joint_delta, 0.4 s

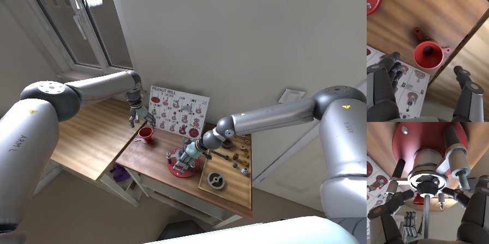R joints 96 43 -121 124 -32 -21 3, 482 -59 109, 31 45 -84, -89 45 -9, 57, tips 0 -38 134, 23 100 132, 0 37 136, -23 102 129. L joints 98 11 -122 51 -70 25 40, 687 168 145, 1 0 -100, 4 100 0, 113, tips 0 66 145, 23 -65 147, 0 -65 147, -23 -65 147. Torso joints 831. Base. Camera 137 -11 699, 70 -9 -71, -13 -99 0

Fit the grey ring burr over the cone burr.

R558505507529463527551499t500499500i500503498m500499500r500500500 L502500500500498502499501t500500500i500500500m500499500r500500500 T498 B500500500
